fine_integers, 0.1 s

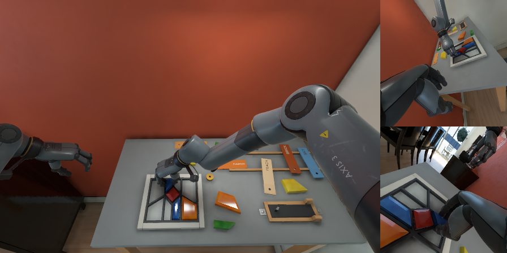R 471 110 32, 0 -1 -100, -8 100 -1, 20, tips 17 26 123, 25 62 125, 6 62 124, -14 42 57. L 439 414 151, 1 -1 -100, -49 87 -1, 41, tips 17 -18 124, 26 -75 125, 6 -76 125, -13 -40 67. Base. Camera 132 5 683, 71 4 -70, 5 -100 0
47063,11043,3243,1235,-31384,172,1951,1661,2633,12339,2487,6224,12511,560,6243,12437,-1351,4241,5668,43913,41364,15095,-7964,30358,-137,4056,1696,-1847,12355,2613,-7536,12456,560,-7571,12468,-1310,-4027,6676,0,0,0

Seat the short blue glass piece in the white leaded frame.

47076,11059,4127,1238,-31385,167,2162,1661,2533,12339,2487,6424,12511,560,6443,12437,-1349,4110,5663,43215,37836,14475,-5694,30873,-142,4114,1705,-1803,12356,2596,-7558,12453,560,-7594,12464,-1331,-4025,6662,-1,-1,-4
